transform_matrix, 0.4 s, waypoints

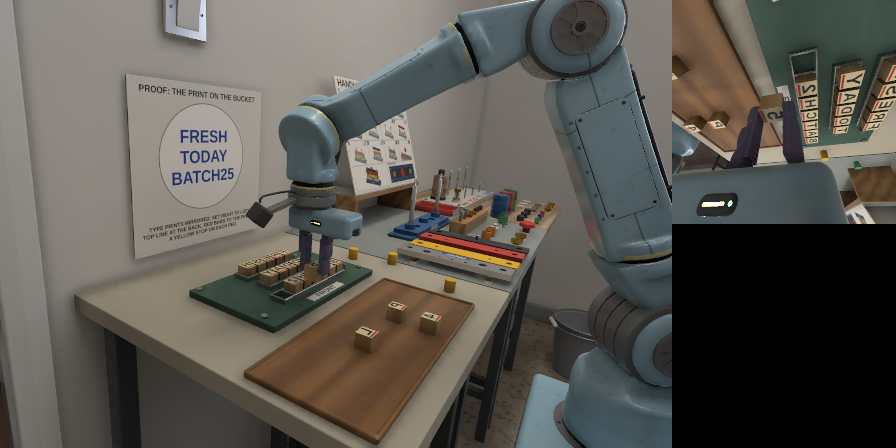R 505 178 76, -1 -1 -100, 100 -1 -1, 23. Camera 171 663 291, 50 -83 -25, -84 -53 8
matrix: 0.009 1.000 -0.010 0.505 1.000 -0.009 -0.007 0.178 -0.007 -0.009 -1.000 0.076; gripper: 0.023

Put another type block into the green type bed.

matrix: 0.008 1.000 -0.003 0.545 1.000 -0.008 -0.005 0.200 -0.005 -0.003 -1.000 0.063; gripper: 0.020
